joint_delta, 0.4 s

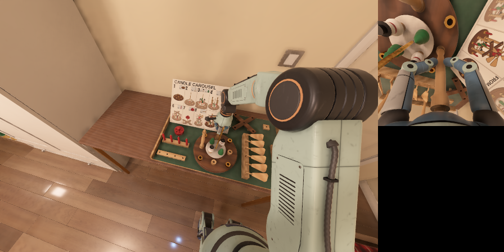R joints -17 35 94 -3 44 28, 501 156 126, 0 0 -100, 99 -16 0, 14, tips 0 -16 146, 13 7 147, -13 7 146. Torso joints 282. Base. Camera 43 228 744, 57 15 -81, 25 -97 0

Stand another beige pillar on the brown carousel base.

R500499503500497500518t500489500i510506500m490506500 B500500500
